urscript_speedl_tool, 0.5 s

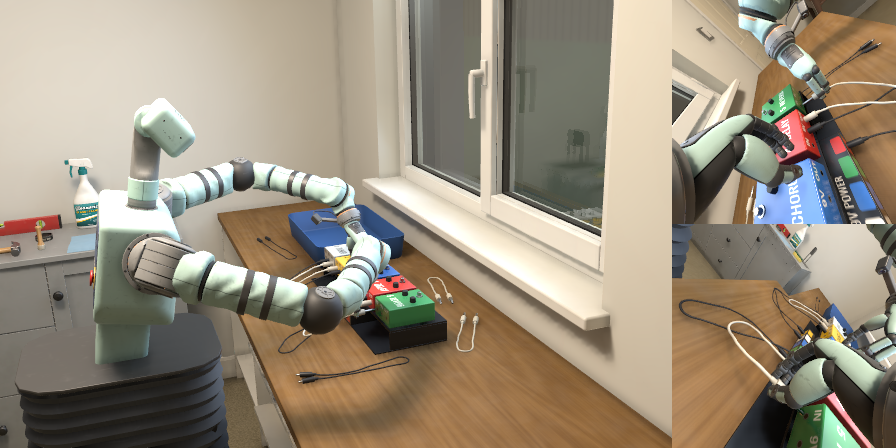R 7 721 1653, 3 100 1, -38 0 93, 7, tips 13 28 104, 20 46 105, 5 49 105. L 29 660 1814, 0 100 0, -62 0 79, 20, tips 13 -23 105, 20 -56 105, 5 -56 105. Base. Camera 804, -2 29 96, 100 5 0

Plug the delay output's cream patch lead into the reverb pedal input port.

speedl(in_tool([-0.021, -0.001, 0.000, 0.00, 0.01, 0.01]), a=5) # right
rq_move(255) # right
set_thumb([0.000, 0.000, 0.000]) # right
set_index([0.000, 0.000, 0.000]) # right
set_middle([0.000, 0.000, 0.000]) # right
speedl(in_tool([0.000, 0.000, 0.000, 0.00, 0.00, 0.00]), a=5) # left
rq_move(193) # left
set_thumb([0.000, 0.000, 0.000]) # left
set_index([0.000, 0.000, 0.000]) # left
set_middle([0.000, 0.000, 0.000]) # left
set_base([0.000, 0.000, 0.000])
